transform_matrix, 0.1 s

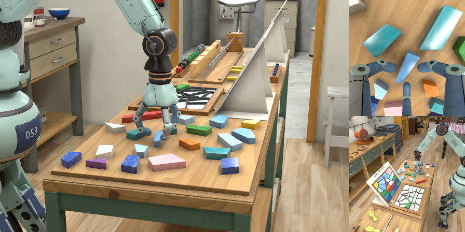R 481 -46 32, 0 -1 -100, 100 5 0, 48, tips 0 -32 133, 28 16 133, -28 16 133. Base. Camera 855 -1368 519, -23 93 -30, 97 25 0
matrix: -0.046 0.999 -0.004 0.481 0.999 0.046 -0.006 -0.046 -0.006 -0.004 -1.000 0.032; gripper: 0.048; thumb: 0.000 -0.032 0.133; index: 0.028 0.016 0.133; middle: -0.028 0.016 0.133
base: 0.000 0.000 0.000

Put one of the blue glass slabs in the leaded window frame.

matrix: -0.037 0.999 0.005 0.481 0.999 0.037 0.003 -0.046 0.003 0.005 -1.000 0.023; index: 0.027 0.016 0.133
